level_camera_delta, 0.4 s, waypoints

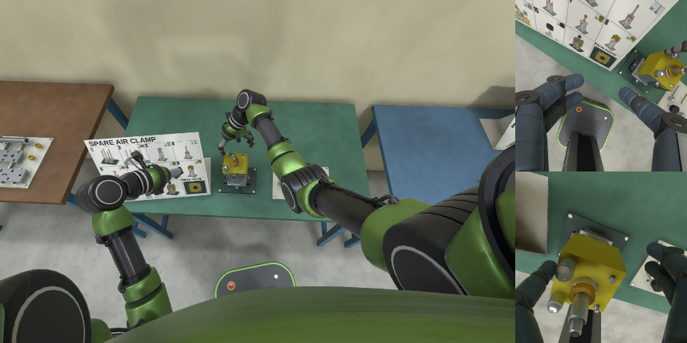R -83 810 512, 0 100 0, 91 0 41, 100, tips 0 -59 145, 12 58 147, -12 58 147. L -274 660 301, -6 92 40, 88 -14 46, 39, tips 0 29 146, 12 -27 146, -12 -28 146. Base. Camera 1001, 0 89 45, 100 0 0

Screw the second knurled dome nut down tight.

R531499510500500500499t500501500i500500500m500500501 L499500501500500500501t500500500i500500500m500499500 B500500500
